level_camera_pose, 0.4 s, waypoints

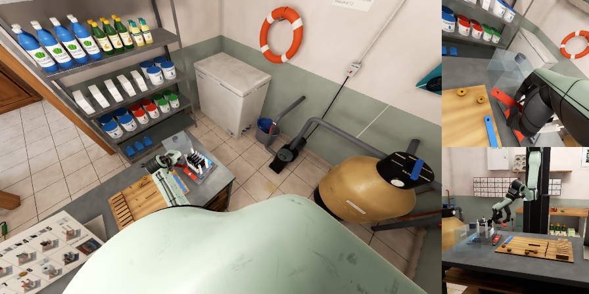R -287 807 436, -1 100 0, 17 0 99, 6, tips 22 37 129, 24 70 131, 8 54 76, -13 52 68. Base. Camera 940, 0 82 58, 100 0 0
R428702359499600500517500599006t500500500i500500500m500500500r500500500 B500500500

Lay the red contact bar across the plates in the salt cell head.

R442695364500600500544500590000t501508497i501492496m500500501
